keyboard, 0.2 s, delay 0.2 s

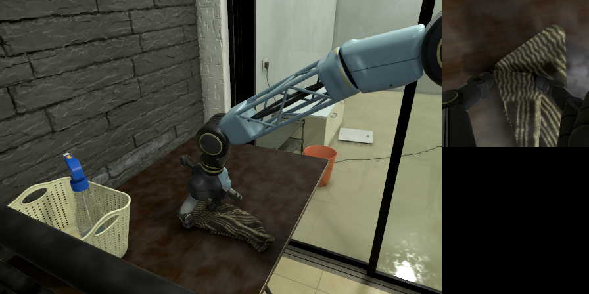R -83 549 722, -23 95 22, 69 0 73, 69, tips 0 -47 176, 30 125 157, 0 45 178, -30 125 157. Camera 1299, -2 43 90, 100 5 0

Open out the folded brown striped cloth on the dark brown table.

> a2 s2 x14 thumb 0 2 0 middle 0 -2 0
